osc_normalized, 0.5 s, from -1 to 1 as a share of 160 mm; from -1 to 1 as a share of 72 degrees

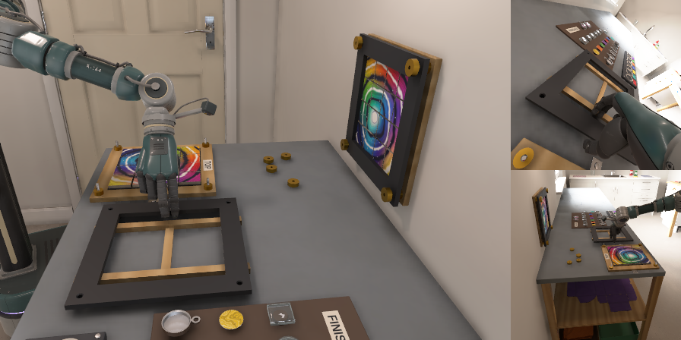R 323 -794 29, 1 0 -100, -34 -94 0, 49, tips 15 15 125, 24 79 126, 7 79 125, -10 40 66, -21 39 60. Base. Camera 161 -1466 452, 41 79 -46, 89 -46 2

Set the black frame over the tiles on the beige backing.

[0.002, 0.004, -0.016, 0.000, 0.000, 0.000, 0.37, -0.001, 0.078, 0.000, 0.000, -0.076, 0.000, 0.000, -0.070, 0.000, 0.000, 0.000, 0.000, 0.000, 0.000, 0.000, 0.000, 0.000, 0.000]
